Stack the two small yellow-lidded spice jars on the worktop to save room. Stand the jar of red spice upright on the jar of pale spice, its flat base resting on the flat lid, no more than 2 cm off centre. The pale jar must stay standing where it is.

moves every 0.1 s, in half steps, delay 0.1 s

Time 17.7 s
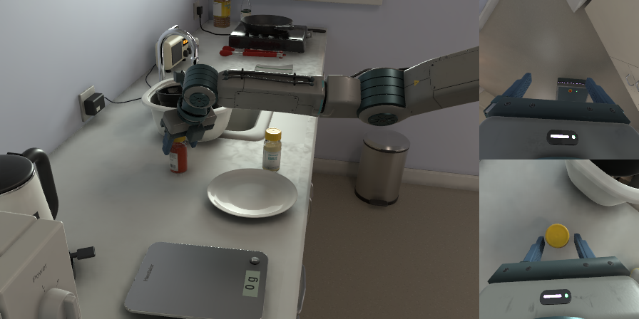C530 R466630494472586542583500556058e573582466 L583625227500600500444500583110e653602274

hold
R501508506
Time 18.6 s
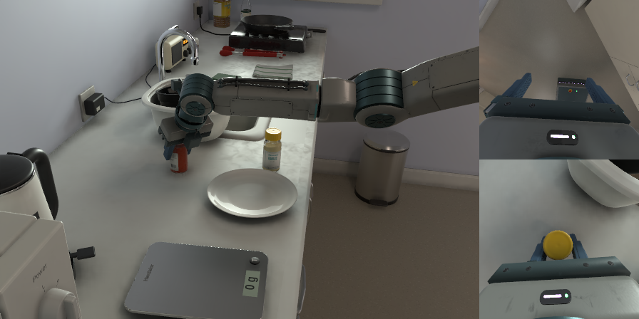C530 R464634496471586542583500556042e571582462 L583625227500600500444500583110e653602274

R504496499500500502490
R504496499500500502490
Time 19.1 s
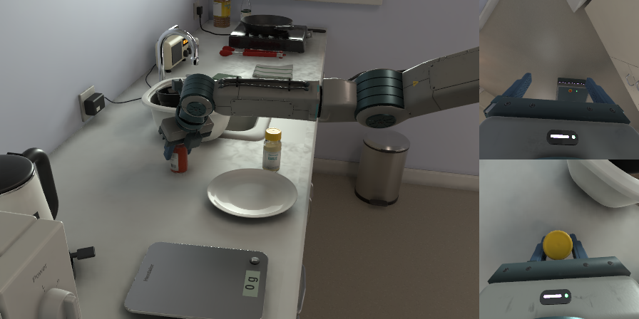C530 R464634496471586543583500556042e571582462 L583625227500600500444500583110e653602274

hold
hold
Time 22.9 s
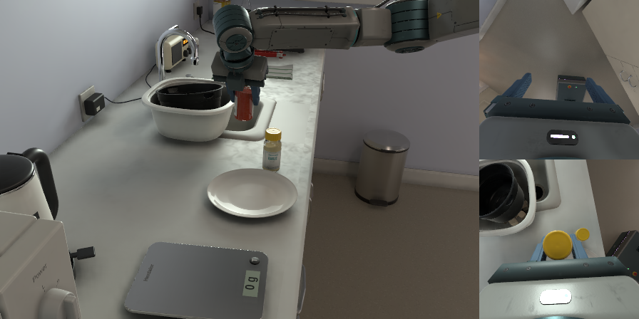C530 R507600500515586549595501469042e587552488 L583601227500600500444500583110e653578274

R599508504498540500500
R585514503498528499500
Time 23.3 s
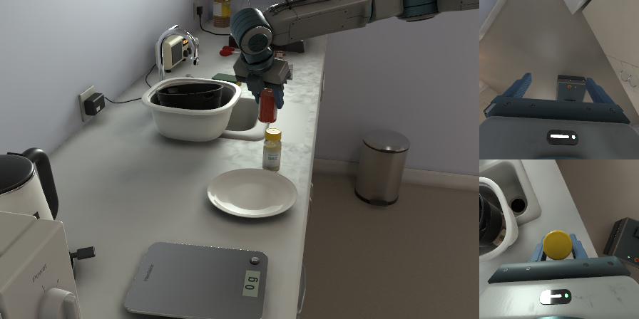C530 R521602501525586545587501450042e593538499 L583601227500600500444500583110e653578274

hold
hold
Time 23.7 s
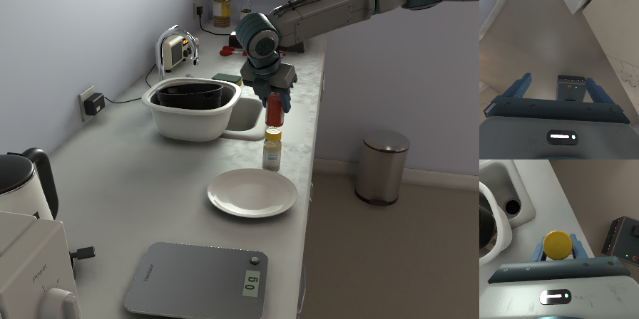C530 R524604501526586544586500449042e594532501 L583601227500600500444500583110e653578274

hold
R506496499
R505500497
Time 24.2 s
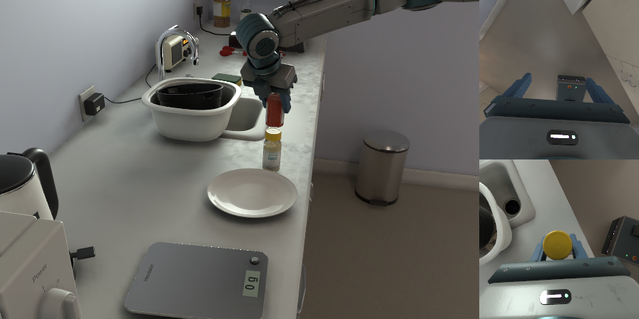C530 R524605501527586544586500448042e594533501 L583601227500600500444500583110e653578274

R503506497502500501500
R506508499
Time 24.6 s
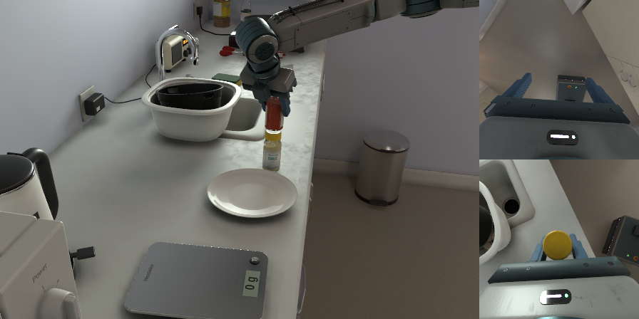C530 R524607500526586544586500448042e595537500 L583601227500600500444500583110e653578274

R504504499
R504502499
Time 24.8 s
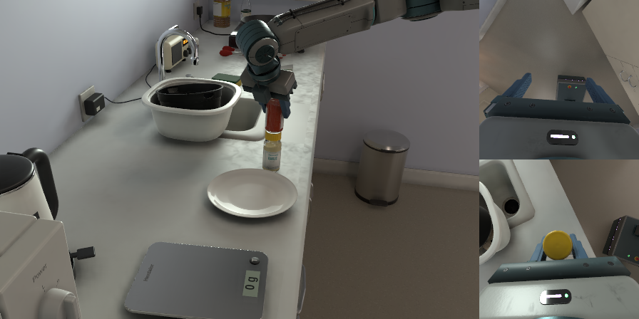C530 R524608500526586544586501448042e595538500 L583601227500600500444500583110e653578274

R504502499
R506502501
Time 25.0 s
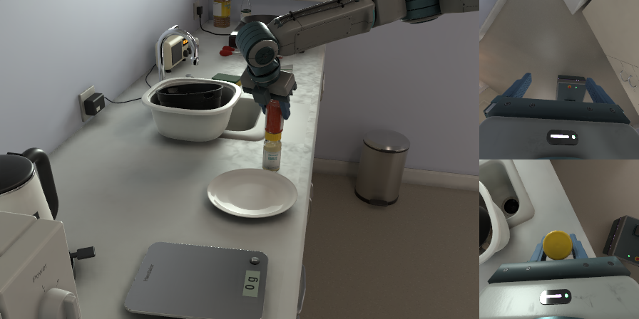C530 R524608500526586545586501448042e595539499 L583601227500600500444500583110e653578274

R506494501
hold
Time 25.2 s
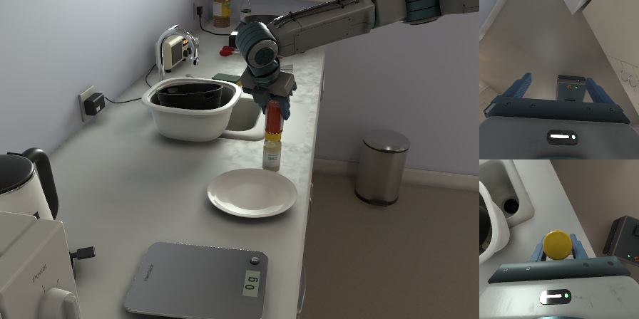C530 R524608500526586545586501448042e595540499 L583601227500600500444500583110e653578274

hold
hold
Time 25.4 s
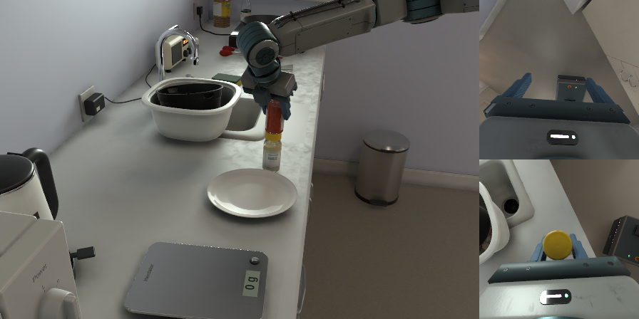C530 R524608500526586545586501449042e595539499 L583601227500600500444500583110e653578274

R504494499
hold
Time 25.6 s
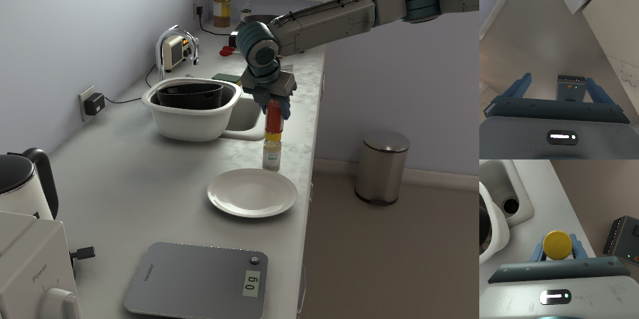C530 R524608500526586544586500448042e595539500 L583601227500600500444500583110e653578274

R504496499500500500538
hold
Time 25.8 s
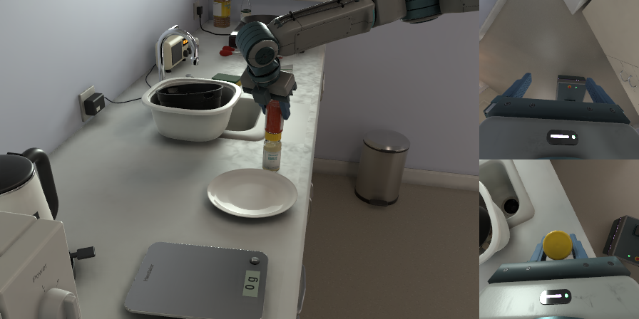C530 R524608500526586545586501448042e595539500 L583601227500600500444500583110e653578274

hold
hold
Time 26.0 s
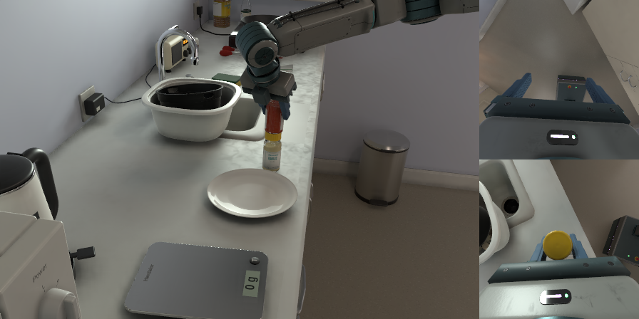C530 R524608500526586544586500448042e595540499 L583601227500600500444500583110e653578274

hold
hold
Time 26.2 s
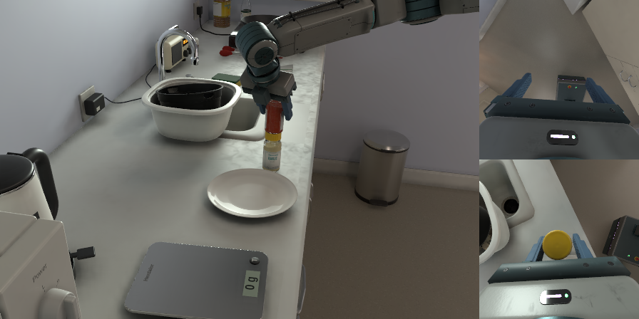C530 R524608500526586544586500448065e595540499 L583601227500600500444500583110e653578274

hold
hold
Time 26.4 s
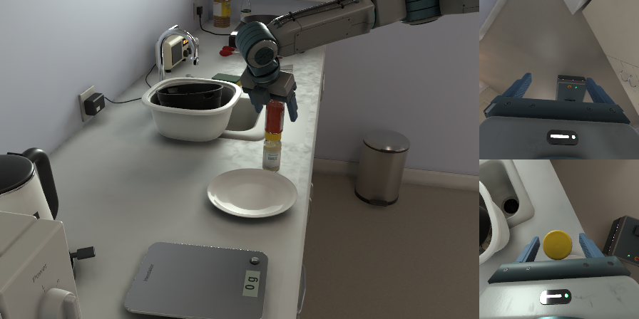C530 R524608500526586544586500448080e595540499 L583601227500600500444500583110e653578274

R503488497
R500474490
R493450479
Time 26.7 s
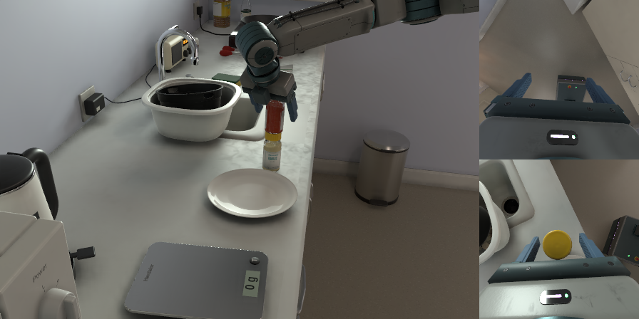C530 R524608500526586544586500448080e595540499 L583601227500600500444500583110e653578274

R487424470
R480404459495500503500
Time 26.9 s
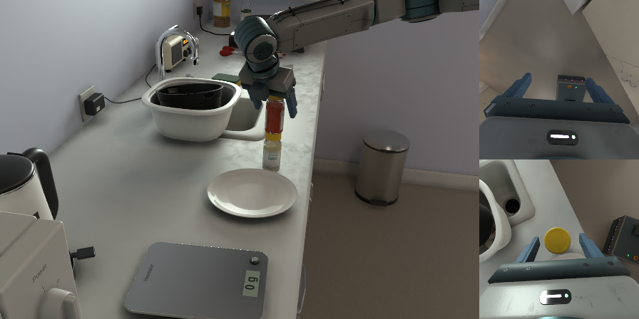C530 R523604498526586545586500448080e594539499 L583601227500600500444500583110e653578274

R474394451486500509500
R474400449480500513500
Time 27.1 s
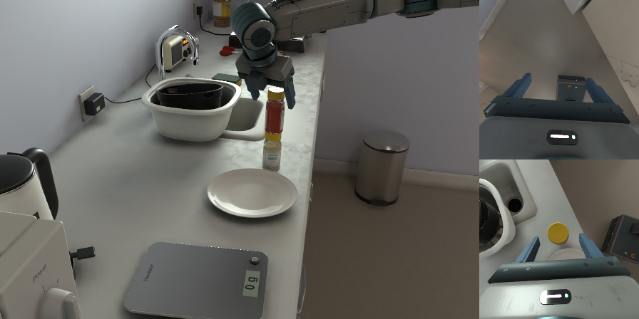C530 R520597495526586543586500449080e593536499 L583601227500600500444500583110e653578274

R476418450480500513500
R483444463485500507500
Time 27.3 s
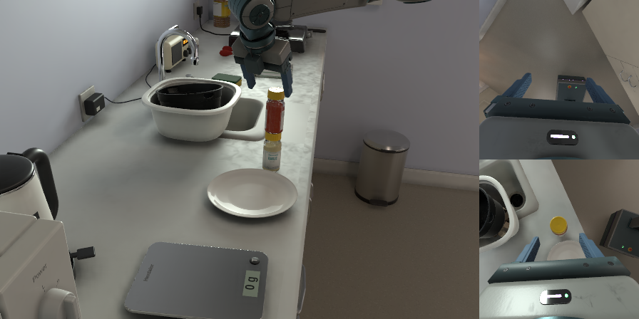C530 R518588491522590538586501449080e591529500 L583601227500600500444500583110e653578274

R491470478
hold
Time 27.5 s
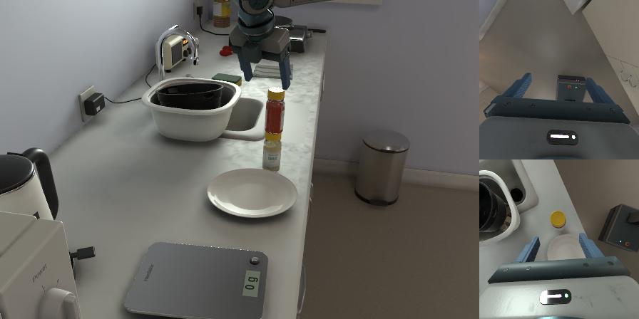C530 R516584487520592535586500449080e590527500 L583601227500600500444500583110e653578274

R504496499
hold
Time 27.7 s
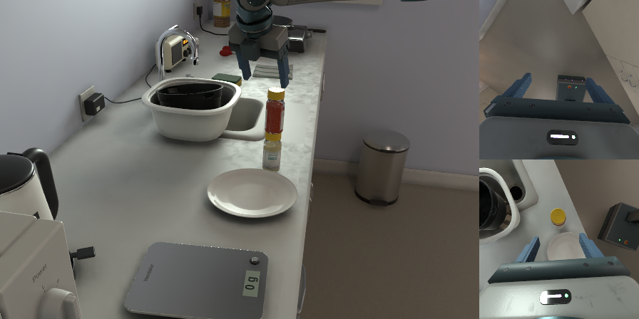C530 R515584487520592534586500449080e590529499 L583601227500600500444500583110e653578274

R508494500500500502500
hold
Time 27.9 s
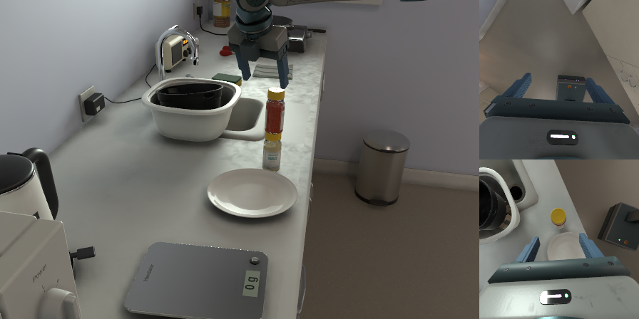C530 R515584487520592534586500448080e590529499 L582601227500600500444500583110e653578274

hold
R506496501
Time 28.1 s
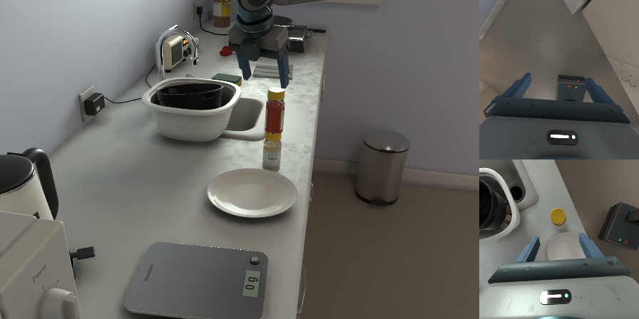C530 R515584487520592534586501449080e590528499 L583601227500600500444500583110e653578274

hold
hold
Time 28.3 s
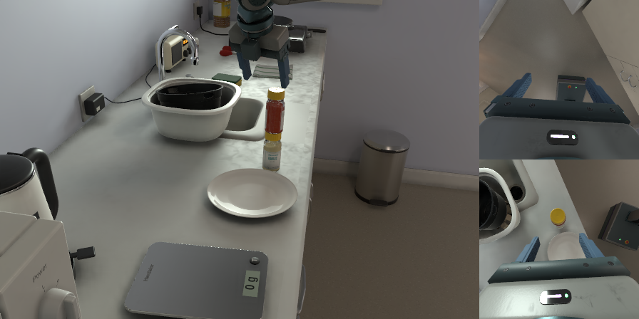C530 R515584487520592534586501449080e590527499 L583601227500600500444500583110e653578274

hold
hold
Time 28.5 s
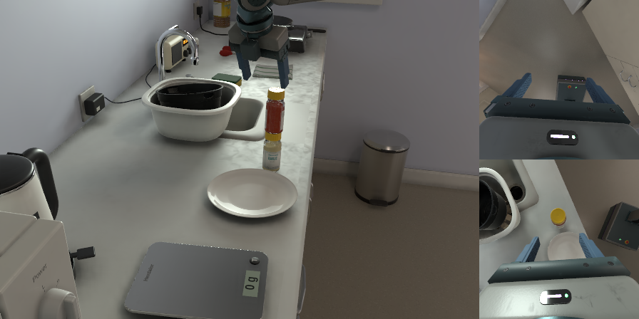C530 R515584487520592534586501449080e590527499 L583601227500600500444500583110e653578274

hold
hold
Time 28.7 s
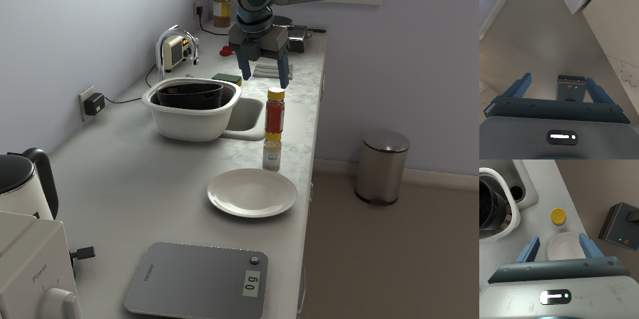C530 R515584487520592534586501449080e590527499 L583601227500600500444500583110e653578274

hold
hold
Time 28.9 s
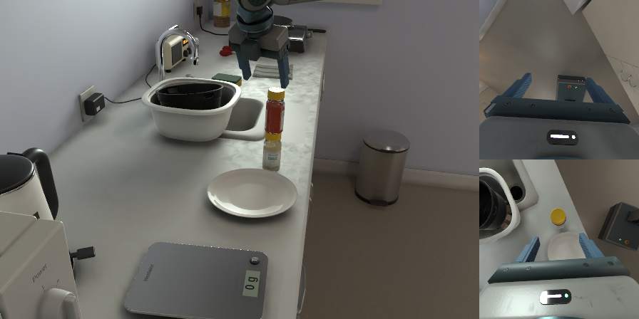C530 R515584487520592534586501449080e590527499 L583601227500600500444500583110e653578274

hold
hold
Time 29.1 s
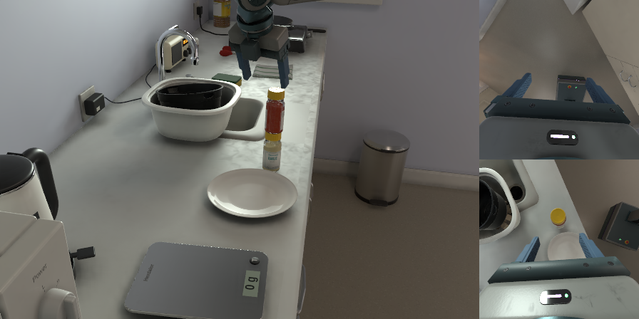C530 R515584487520592534586501449080e590527499 L583601227500600500444500583110e653578274

done
